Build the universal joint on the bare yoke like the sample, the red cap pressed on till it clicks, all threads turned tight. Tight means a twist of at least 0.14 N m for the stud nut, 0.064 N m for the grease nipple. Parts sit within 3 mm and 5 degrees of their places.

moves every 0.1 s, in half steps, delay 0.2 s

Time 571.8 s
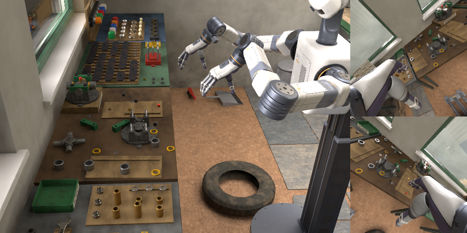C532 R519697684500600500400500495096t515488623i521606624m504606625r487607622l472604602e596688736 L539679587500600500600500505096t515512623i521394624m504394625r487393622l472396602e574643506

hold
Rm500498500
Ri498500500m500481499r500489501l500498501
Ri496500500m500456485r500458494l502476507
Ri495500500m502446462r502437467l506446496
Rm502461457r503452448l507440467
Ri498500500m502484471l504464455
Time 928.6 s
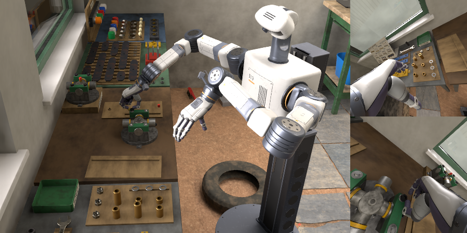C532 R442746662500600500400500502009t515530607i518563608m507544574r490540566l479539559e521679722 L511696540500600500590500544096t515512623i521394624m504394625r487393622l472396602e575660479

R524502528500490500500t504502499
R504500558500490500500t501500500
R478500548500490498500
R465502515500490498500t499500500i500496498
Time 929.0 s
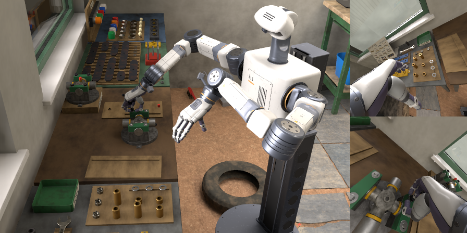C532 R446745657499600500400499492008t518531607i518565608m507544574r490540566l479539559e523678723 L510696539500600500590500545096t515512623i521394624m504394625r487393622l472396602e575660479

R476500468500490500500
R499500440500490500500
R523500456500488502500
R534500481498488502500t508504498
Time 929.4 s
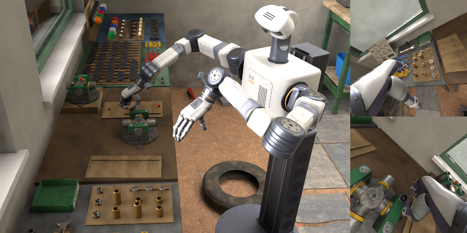C532 R442746662500600500401500485009t515529607i518563607m507544574r490540566l479539559e522678723 L510696540500600500590500544096t515512623i521394624m504394625r487393622l472396602e575660479

R513504513500490500500
R490502521500490500500t501501499
R485500517t499500500
hold
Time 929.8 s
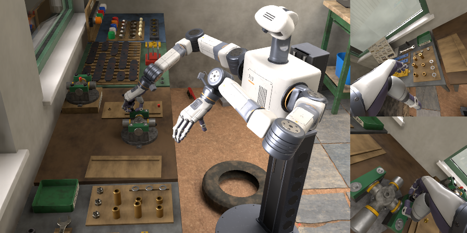C532 R446746657499600500403499477008t518531606i518563607m507544574r490540566l479539559e524678724 L510696539500600500590500545096t515512623i521394624m504394625r487393622l472396602e575660479

hold
Rt499500500
R502500498
R513500489
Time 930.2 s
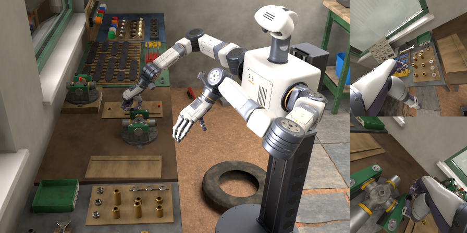C532 R444746659499600500403499475008t518531606i518563607m507544574r490540566l479539559e524678724 L510696539500600500590500544096t515512623i521394624m504394625r487393622l472396602e575660479

R523498486
R511498515
R490498549i500499500
R470500548
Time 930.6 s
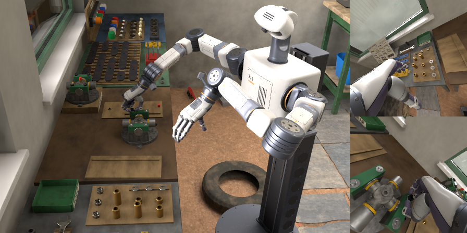C532 R446746657499600500403499475009t517531606i518564608m507544574r490540566l479539559e524678724 L510696540500600500590500544096t515512623i521394624m504394625r487393622l472396602e575660479

R463502511i500496499
R479502464
R505500440
R532498454500498500500t503502500i500501500
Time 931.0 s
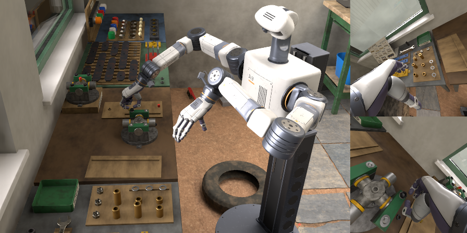C532 R442745663499600500403499475008t517530606i518563608m507544574r490540566l479539559e525677724 L511696540500600500590500544096t515512623i521394624m504394625r487393622l472396602e575660479

R542498479t508503499i500501500
R520500528t506504498
R492502558t501501500
R468502548i500498499
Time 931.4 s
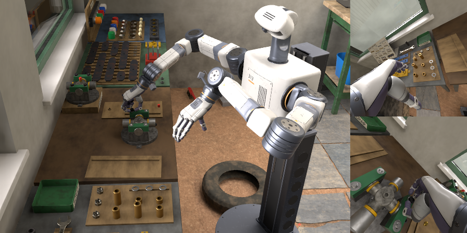C532 R446745656499600500403499474009t517530607i518564608m507544574r490540566l479539559e524678724 L511696540500600500590500544096t515512623i521394624m504394625r487393622l472396602e575660479

R463502513t499499500
R481500464
R507498440e471506482
R532498452
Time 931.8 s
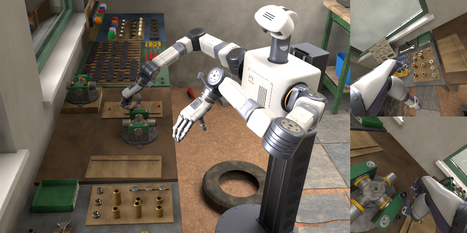C532 R442746663500600500403500474007t518531607i518563608m507544574r490540566l479539559e525677724 L511696540500600500590500544096t515512623i521394624m504394625r487393622l472396602e575660479

R542500477t508502500
R520500526t508503498
R494500558t502501500
R468502550
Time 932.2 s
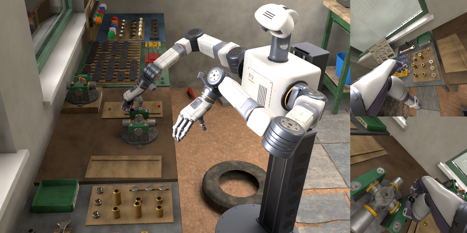C532 R446745656499600500404499474009t516530607i518563607m507544574r490540566l479539559e523677724 L511696540500600500590500544096t515512623i521394624m504394625r487393622l472396602e575660479

R463504515t499500500
R481500466i500499500
R507498440
R532498452
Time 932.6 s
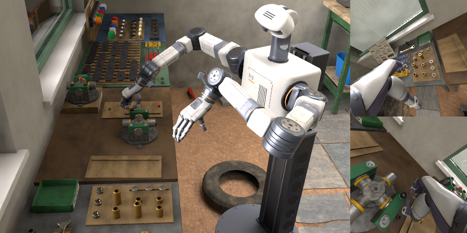C532 R442746664500600500403500474008t518531606i518563607m507544574r490540566l479539559e524677724 L511696540500600500590500544096t515512623i521394624m504394625r487393622l472396602e575660479

R542500477
R520498522t509502498
R492500556t502500500
R468502550
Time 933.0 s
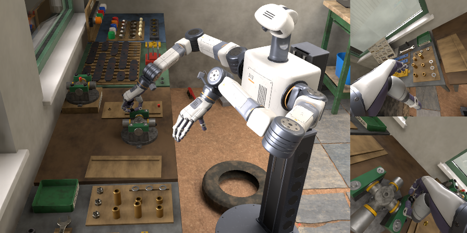C532 R446746657499600500404499474008t516531607i518563608m507544574r490540566l479539559e524677724 L511696540500600500590500544096t515512623i521394624m504394625r487393622l472396602e575660479

R463504517t499500501
R481500466t499500500
R507498440
R532498452
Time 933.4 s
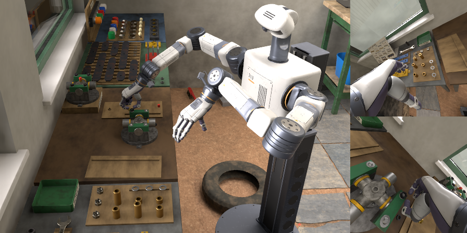C532 R442746664500600500403500474008t518531607i518563608m507544574r490540566l479539559e524677724 L511696540500600500590500544096t515512623i521394624m504394625r487393622l472396602e575660479

R542500477t508501499
R520498524t508502498
R494500556t502501500
R468502550
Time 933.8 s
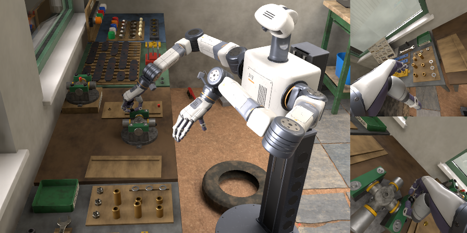C532 R446746657499600500404499474008t516530607i518563608m507544574r490540566l479539559e524677724 L511696540500600500590500544096t515512623i521394624m504394625r487393622l472396602e575660479

R461504517t499500500
R481500466
R507498438
R532496452t502501500
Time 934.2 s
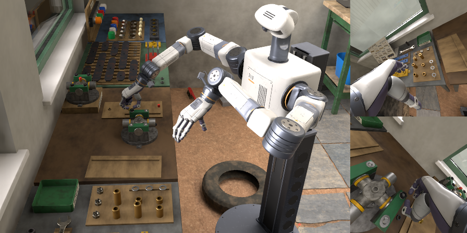C532 R442746664500600500403500474008t518531606i518563608m507544574r490540566l479539559e524677724 L511696540500600500590500544096t515512623i521394624m504394625r487393622l472396602e575660479

R542498477
R520498526t508503499
R494502558t502501500
R468502550t499500500
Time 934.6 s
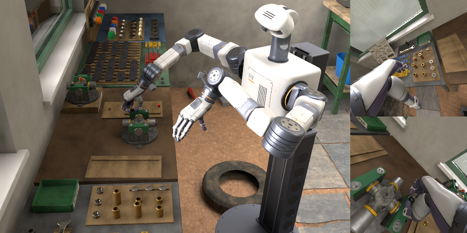C532 R446745656499600500404499474009t516530607i518563608m507544574r490540566l479539559e523677724 L511696540500600500590500544096t515512623i521394624m504394625r487393622l472396602e575660479

R461502515
R479500466t499500500
R507500440
R532498452
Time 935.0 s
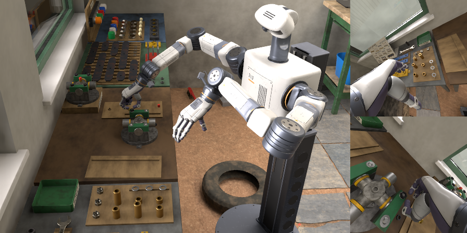C532 R442746664500600500403500474008t517531607i518563608m507544574r490540566l479539559e524677724 L511696540500600500590500544096t515512623i521394624m504394625r487393622l472396602e575660479

R544498477
R523498520t510502498
R494500556t503501499
R468504550t501500500
